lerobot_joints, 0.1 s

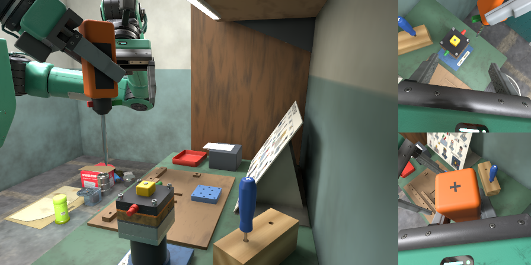R joints 119 59 -98 125 -94 49 -147, 564 -150 379, 60 52 -61, 66 -75 1, 42. L joints 78 17 -53 105 80 -89 8, 553 -61 332, 18 -56 -81, -95 -30 -1, 90. Torso joints 641. Base. Camera 736 -549 387, -8 97 -24, 100 8 1
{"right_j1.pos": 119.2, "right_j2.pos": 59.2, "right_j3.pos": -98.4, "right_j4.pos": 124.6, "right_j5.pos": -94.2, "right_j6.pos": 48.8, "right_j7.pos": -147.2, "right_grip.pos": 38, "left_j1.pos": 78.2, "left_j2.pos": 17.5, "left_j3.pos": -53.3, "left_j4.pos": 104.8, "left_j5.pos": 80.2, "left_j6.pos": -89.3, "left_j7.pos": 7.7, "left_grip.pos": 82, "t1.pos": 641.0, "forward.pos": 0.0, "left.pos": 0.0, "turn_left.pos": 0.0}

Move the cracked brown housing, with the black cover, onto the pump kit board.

{"right_j1.pos": 119.8, "right_j2.pos": 67.3, "right_j3.pos": -98.1, "right_j4.pos": 128.0, "right_j5.pos": -90.1, "right_j6.pos": 50.0, "right_j7.pos": -153.6, "right_grip.pos": 29, "left_j1.pos": 76.0, "left_j2.pos": 14.4, "left_j3.pos": -55.4, "left_j4.pos": 100.2, "left_j5.pos": 81.0, "left_j6.pos": -86.9, "left_j7.pos": -2.0, "left_grip.pos": 82, "t1.pos": 641.7, "forward.pos": 0.1, "left.pos": 0.1, "turn_left.pos": 0.0}
